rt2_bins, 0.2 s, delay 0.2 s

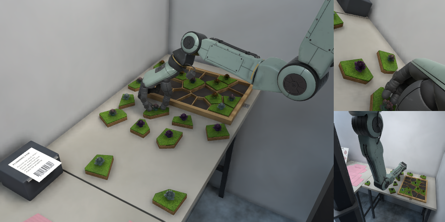R 491 289 38, 0 0 -100, 44 90 0, 28, tips 20 32 149, 31 79 150, 8 79 151, -13 49 79. Base. Camera -337 622 671, 73 -33 -59, -40 -92 2

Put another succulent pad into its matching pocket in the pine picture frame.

0 128 128 128 128 128 128 229 128 131 128 128 127 128 128 126 128 128 128 125 128 128 128
